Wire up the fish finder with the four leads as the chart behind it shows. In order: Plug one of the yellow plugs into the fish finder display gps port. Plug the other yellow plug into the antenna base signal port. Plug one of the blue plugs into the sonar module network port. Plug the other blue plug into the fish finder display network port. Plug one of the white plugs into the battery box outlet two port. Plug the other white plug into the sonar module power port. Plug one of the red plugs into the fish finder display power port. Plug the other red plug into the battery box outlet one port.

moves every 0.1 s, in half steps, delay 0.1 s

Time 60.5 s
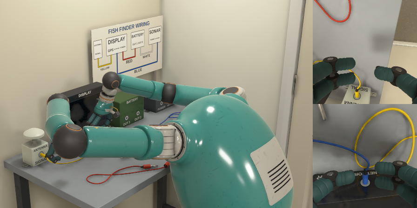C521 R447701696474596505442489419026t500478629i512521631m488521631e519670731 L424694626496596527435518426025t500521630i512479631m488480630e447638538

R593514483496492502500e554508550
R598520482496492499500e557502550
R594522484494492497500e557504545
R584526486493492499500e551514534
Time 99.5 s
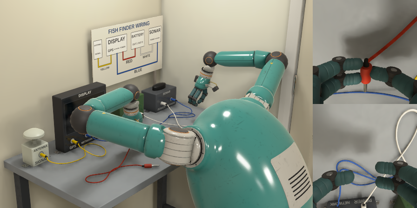C521 R553698773476597506442491419028t500477629i512522630m488522630e633635735 L479707692500597523414512450009t500515629i512489631m488489631e448651612

L425504569499450504500
L433504563499462504500
L444506552500478503500
L459508538
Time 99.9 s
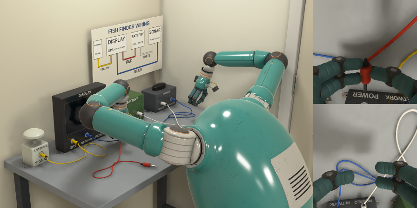C521 R553698773476597506442491419028t500477629i512522630m488522630e633635735 L465708705491598520435509425009t500515629i512489631m488489631e452651620

L477506519t500482487i500515492
L493502507500500500500t500485490i500512494m500513492
Lt500486491i500511495m500512493
L501498499501500501500i500512494
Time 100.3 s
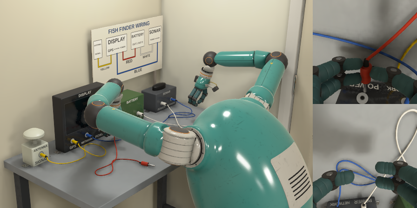C521 R553698773476597506442490419028t500477629i512522630m488522630e633635735 L459709711490598520437509423009t500515629i512489631m488489631e455653625

hold
L500500500
hold
hold
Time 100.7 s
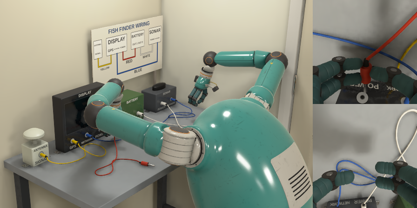C521 R553698773476597506442490419028t500477629i512522630m488522630e633635735 L459709710490597520437509423009t500515629i512489631m488489631e455653624

L497500506499504499500
L493500510497508497500
L492498512
L493498510
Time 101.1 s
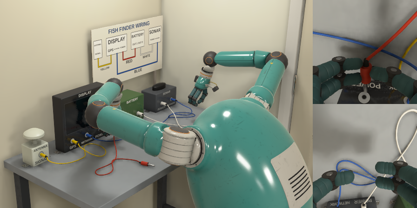C521 R553698773476597506442490419028t500477629i512522630m488522630e633635735 L458709712491598519435509425009t500515629i512489631m488489631e455653626

hold
hold
hold
hold
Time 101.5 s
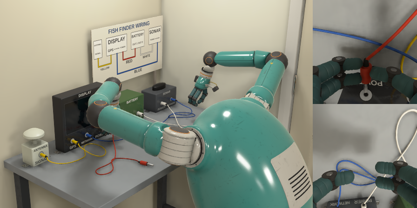C521 R553698773476597506442490419028t500477629i512522630m488522630e633635735 L457709713492598519435509425009t500515629i512489631m488489631e456653627

hold
L497500500
L496500502
L494502503
L495502506
L495500506
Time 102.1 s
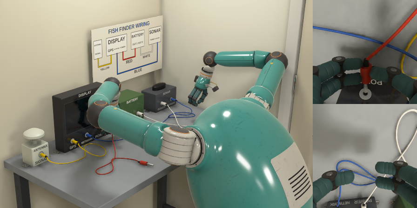C521 R553698773476597506442490419028t500477629i512522630m488522630e633635735 L456709713492598519435509425009t500515629i512489631m488489631e457654627

L495498506
L490498507
L489500509
hold
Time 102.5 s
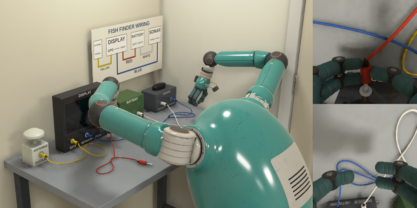C521 R553698773476597506442490419028t500477629i512522630m488522630e633635735 L455709715492598519435509425009t500515629i512489631m488489631e458654628

hold
hold
L493500504
L486500509
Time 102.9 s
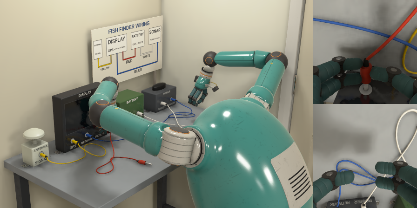C521 R553698773476597506442490419028t500477629i512522630m488522630e633635735 L454709715492598519435509425009t500515629i512489631m488489631e458654629

L485500510
L483498512t500484488i500513493m500513493
L482500513t500482487i500515492m500514492
L482498513t500480485i500516491m500516491
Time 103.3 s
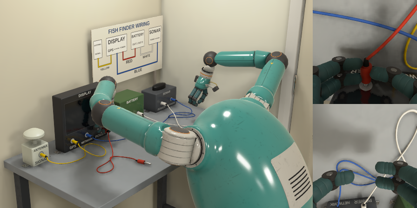C521 R553698773476597506442490419028t500477629i512522630m488522630e633635735 L452709717492598519434509425009t500515629i512489631m488489631e460655631

L478498515
L474498516t500481487i500517489m500516490
L479498513
hold
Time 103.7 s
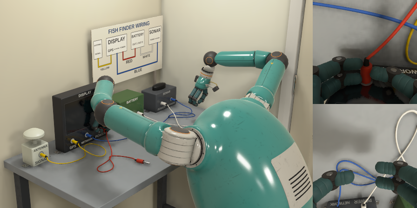C521 R553698773476597506442490419028t500477629i512522630m488522630e633635735 L450709719492598519434509425008t500515629i512489631m488489631e462655633

hold
hold
L492498503
L497498500
L499498499
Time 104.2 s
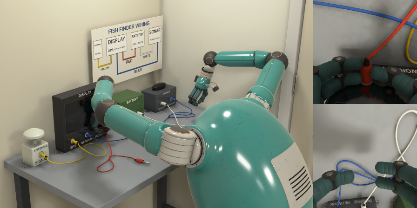C521 R553698773476597506442490419028t500477629i512522630m488522630e633635735 L450709719492598519434509425008t500515629i512489631m488489631e462655633

L501498499e498490496
hold
hold
hold
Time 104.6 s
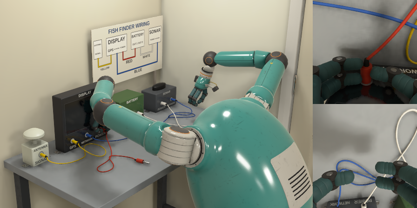C521 R553698773476597506442490419028t500477629i512522630m488522630e633635735 L450709719491598519434509425008t500515629i512490631m488489631e461654633

L497498500t500490494i500509495m500509495
L494498503t500501500i500501500m500501500
Lt500502500i500499500m500499500
Lt500503500i500498500m500497500
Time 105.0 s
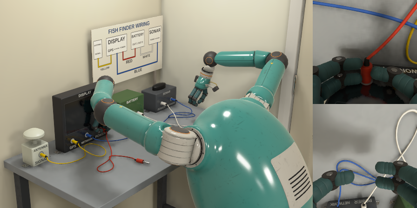C521 R553698773476597506442490419028t500477629i512522630m488522630e633635735 L450709719492598519434509425010t500516630i512489632m488489631e462654633

L496498502t500503499i500497499m500495499
L500494497t500507500i500491499m500490500
L507480493t500505500i500489499m500488500
L518468487i500492499m500489500
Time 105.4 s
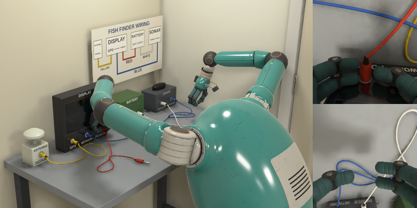C521 R553698773476597506442490419028t500477629i512522630m488522630e633635735 L450708719491598519435509425022t500522629i512483631m488483631e462654633

L526462481i500497500m500496500
L529464478m500501500
L519478485t500499500i500501500
L508492494
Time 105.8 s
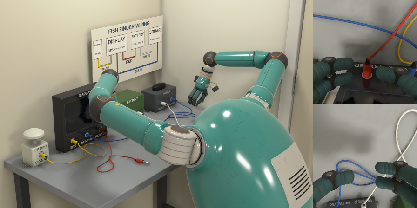C521 R553698773476597506442490419028t500477629i512522630m488522630e633635735 L455700715491598519435509425029t500523629i512478631m488477631e458649629

hold
hold
R488500481 L492498479501500499500
R475502460 L484498455
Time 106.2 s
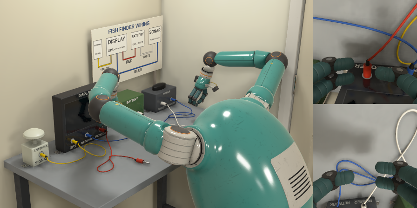C521 R553698773476597506442490419028t500477629i512522630m488522630e633635735 L455700714492598519435509425027t500522629i512478631m488478631e458649628

R461502439500504500500 L475496433503500497500
R455502425500512500500 L472496419503500497500e452492414
R449504417499530499500 L468494408
R446506411497546500500 L468494402501500499500
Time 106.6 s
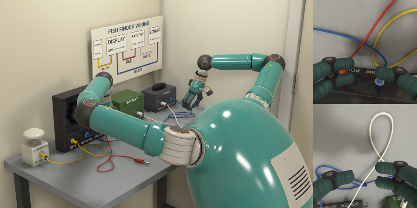C521 R544699759476597508436491423028t500477629i512522630m488522630e631639737 L450699699493597522435512425027t500522629i512478631m488478631e449648614

R443506409497558500500 L465494399501500499500
R442504410499562501500 L465492399501500499500
R442506410499566501500 L465494399e484492397
R443506411499568501500e369550526 L465494399501500499500e489490397
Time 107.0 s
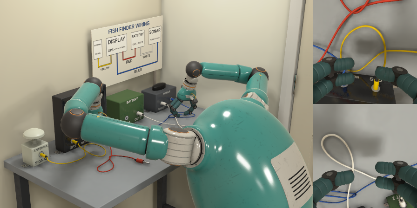C521 R531700739481597516410489457028t500477629i512522630m488522630e617656747 L442697676493597523435513425027t500522629i512478631m488478631e442648591

R442506410499570501500e365520513 L465494399e503490397
R443506409497570503500e364492499 L465494399501500499500
R443506409497572503500e365468486 L465492399
R444508410499574501500e370450475 L467492401500500497500
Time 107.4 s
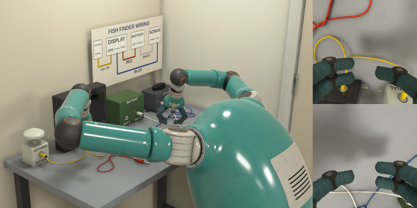C521 R519701719489597523401487507028t500477629i512522630m488522630e587662750 L435696654493597525435515425027t500522629i512478631m488478631e442645568

R443508409499578501500e373438461 L468492405503500497500
R443506409500580503500e378432446 L471494413
R444510410500582503500e389440437 L476498429501500499500
R443510411500584503500e396450427 L481496447503498497500
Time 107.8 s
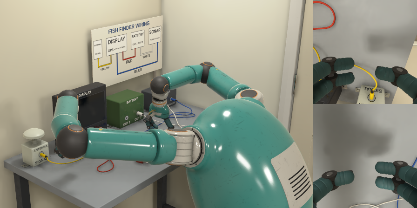C521 R507703699503596526421486560028t500477629i512522630m488522630e559649741 L428695635495596526435516426027t500522629i512478631m488478631e447643548

R443510414500584503500e408466425 L491496472e513492477
R448512416500584503500e420492428 L497500492500500500500e503504494
R449514420501584501500e430508432 Le500502500
R452512425501584501500
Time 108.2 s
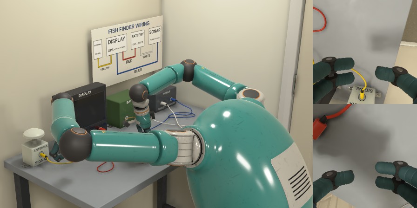C521 R495706680517596521472484595028t500477629i512522630m488522630e538642725 L426694629495596527436518426027t500522629i512478631m488478631e450642542

R460514435501578501500
R468516449501570501500
R479518467501558501500
R488516483501546501500
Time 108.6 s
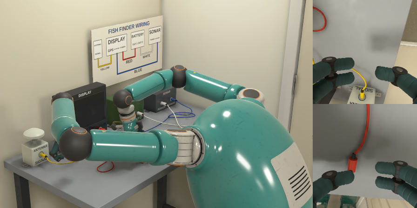C521 R487709667525596510527483595028t500477629i512522630m488522630e527645712 L426694629495596527436518426027t500522629i512478631m488478631e450642542

R496508493501526501500
R499502499
R500500500
hold
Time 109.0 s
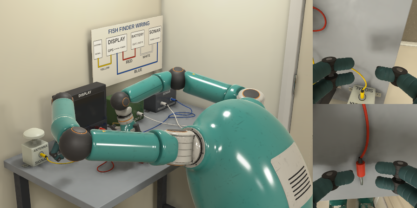C521 R486711665526596507542482589028t500477629i512522630m488522630e526647711 L426694629495596527436518426027t500522629i512478631m488478631e450642542

R501502499
R507514496
R512526490
R511532491
R507534493499500499500
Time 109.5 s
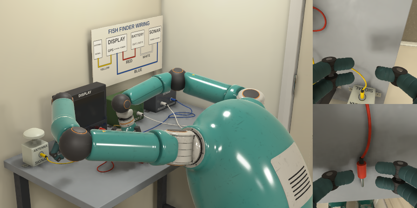C521 R488713664526596507542482589028t500477629i512522630m488522630e526648711 L426694629495596527436518426027t500522629i512478631m488478631e450642542

R503528497
R501520499
hold
R501508501
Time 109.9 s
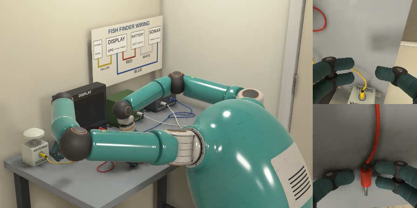C521 R488719663527596506542483589027t500478628i512522630m488522630e526652711 L426694629495596527436518426027t500522629i512478631m488478631e450642542

Rt500499502
hold
Rt500501502i500496500m500496500
R502506504t500503502i500495500m500495500
R503504506i500495500
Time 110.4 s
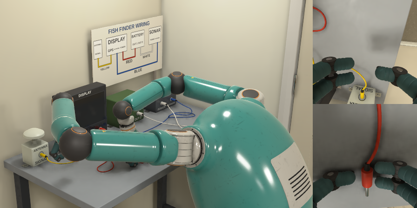C521 R488719663526596506542483589024t500479628i512520630m488520630e526652712 L426694629495596527436518426027t500522629i512478631m488478631e450642542

Rt500502501i500495500m500495500
R503506503t500502501i500495500m500495500
R501506501t500502501i500495500m500495500
Rt500502501i500495500m500495500
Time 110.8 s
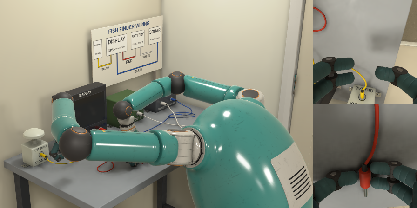C521 R489719663526596506542483589014t500483628i512514630m488514630e526652712 L426694629495596527436518426027t500522629i512478631m488478631e450642542

Rt500500501i500500501m500498500
R500504503i500499499m500499499
R500498503t500503499i500497498m500497498e500488497
R501490501t500506498i500494497m500495497e500484497
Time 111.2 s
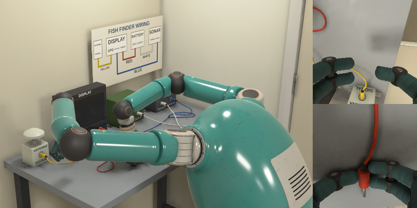C521 R489719663526596506542483589012t500483628i512513631m488512630e526652712 L426694629495596527436518426027t500522629i512478631m488478631e450642542

R501480501t500505498i500496498m500496498e501488501
R500472500i500495498
R500466500
R500468500m500496499
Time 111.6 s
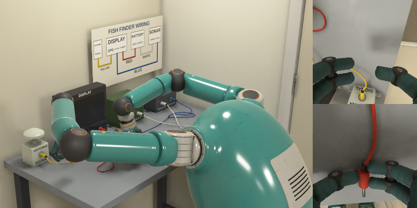C521 R489714664527596506542483589010t500485628i512511630m488511630e526649712 L426694630495596527436518426027t500522629i512478631m488478631e450642542

R500480500t500505498
hold
hold
hold
R500500503500484500500t500508496i500493497m500493497
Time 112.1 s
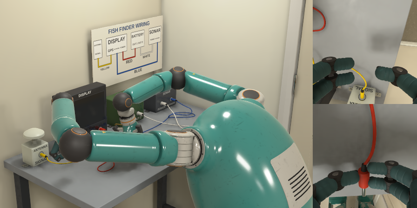C521 R489711664527596506542482589010t500485629i512511630m488511631e527647712 L426694629495596527436518426027t500522629i512478631m488478631e450642542

R500496506499470501500t500513492i500489494m500489494
R500494511499458501500i500488494
R501494520499448501500t500514491i500488494m500488493
R501494531499438501500e510490512
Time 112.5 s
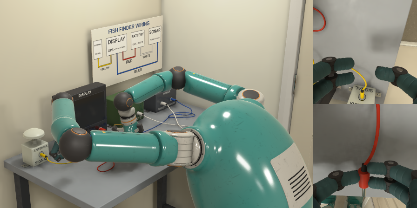C521 R489710665524596511524483596009t500485629i512510630m488511631e527646712 L426694629495596527436518426027t500522629i512478631m488478631e450642542

R501494542499434501500e518488522
R502496554499434499500e525492532
R504498561499434499500
R501494569499434499500
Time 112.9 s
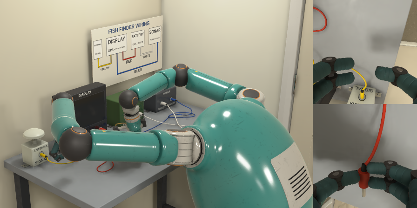C521 R489709674517597520476484596008t500485629i512510630m488511631e530645717 L426694629495596527436518426027t500522629i512478631m488478631e450642542

R501496575499432499500
R501498581497432500500
R502498583497432500500
R500498588500432500500t500516489i500487493m500486492e561494549
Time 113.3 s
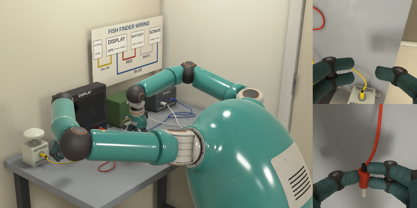C521 R489708690506597524433486573008t500485629i512510630m488511631e540645727 L426694629495596527436518426027t500522629i512478631m488478631e450642542

R499500586501432499500t500516490
R499498586500432497500t500516489
R499500586499432499500t500518487i500486492m500484491
R497502585500434500500t500519486i500484491m500483490
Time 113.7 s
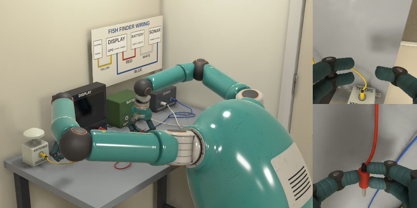C521 R489708710494597524406487531008t500485629i512510631m488511631e554645737 L426694629495596527436518426027t500522629i512478631m488478631e450642542

R497502582501432499500t500518487i500485492m500484491e559504528
R494502577501432499500t500519486i500485491m500484490e549502521
R494502571501432499500m500483489e543504515
R494506562501432499500t500518486i500486491m500484490
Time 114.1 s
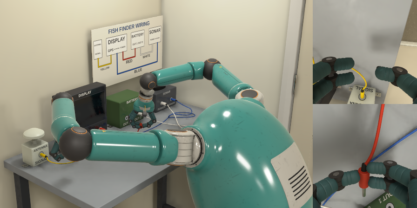C521 R488708727485597518402488482008t500485629i512510631m488511631e566646743 L426694629495596527436518426027t500522629i512478631m488478631e450642542

R492504553501432499500t500519486i500485491
R490504543501436499500t500518486i500486491
R491504533501442499500t500519486i500485491
R492504520503452500500t500518486i500486491
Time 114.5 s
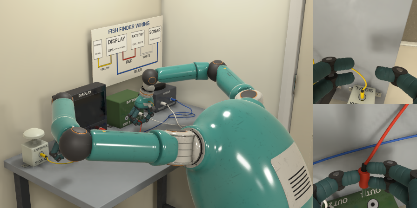C521 R486709739479597509423489437008t500486629i512510631m488511631e572649746 L426694630495596527436518426027t500522629i512478631m488478631e450642542

R492502512503462500500t500515489i500489493m500487492
R496500504500478500500t500514490i500489494m500487493
hold
hold
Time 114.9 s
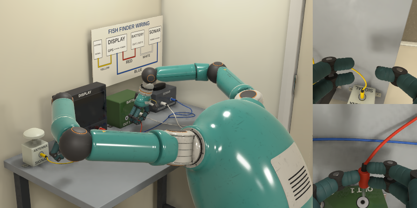C521 R484710742478597504443490418008t500485629i512510631m488511631e572650746 L426694629495596527436518426027t500522629i512478631m488478631e450642542

hold
R496500507501498499500
R491500513501496499500
R489500512
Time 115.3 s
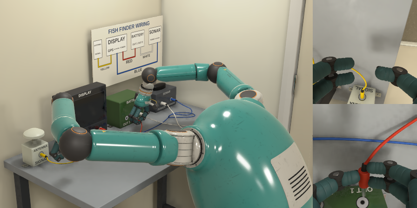C521 R484710743478597504444491418008t500485629i512510631m488511631e572651746 L426694629495596527436518426027t500522629i512478631m488478631e450642542

R492500509
hold
hold
R499500499
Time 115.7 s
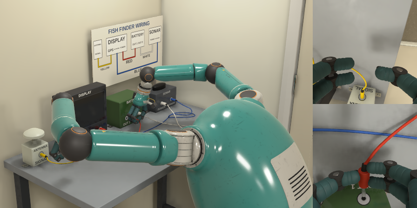C521 R483710745478598504445491417008t500485629i512510631m488511631e570651746 L426694629495596527436518426027t500522629i512478631m488478631e450642542

hold
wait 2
R500500503
R497500506
R495500506
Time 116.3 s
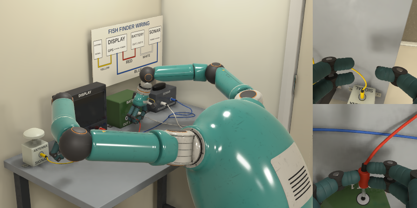C521 R482710745478598504445491417008t500485629i512510631m488511631e570651745 L426694629495596527436518426027t500522629i512478631m488478631e450642542

R494500503
R494500503
R493500507e494496497
R490500507e493492496
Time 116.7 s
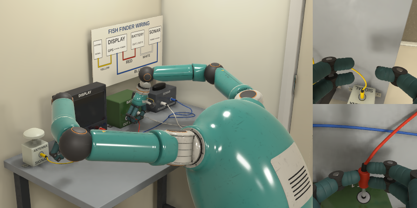C521 R481710746478598504445491417008t500485629i512510631m488511631e569651745 L426694629495596527436518426027t500522629i512478631m488478631e450642542

R489500509e490498496
hold
hold
hold
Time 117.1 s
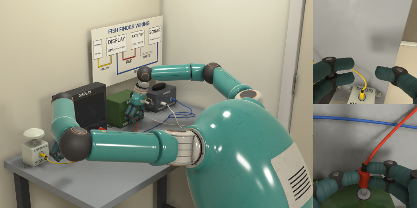C521 R479710747478598504445491417008t500485629i512510631m488511631e567651744 L426694629495596527436518426027t500522629i512478631m488478631e450642542

hold
R493500504
R488500510
R486498512
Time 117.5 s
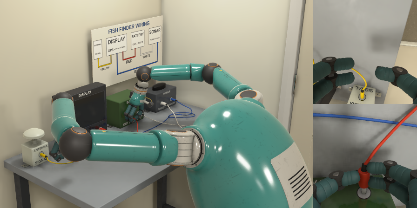C521 R479710748479598504445491417008t500485629i512510631m488511631e566651744 L426694629495596527436518426027t500522629i512478631m488478631e450642542

R483498512t500516488i500488493m500486491
R481498515t500518486i500486492m500484490
R481498515t500520485i500485491m500483489
R478496518
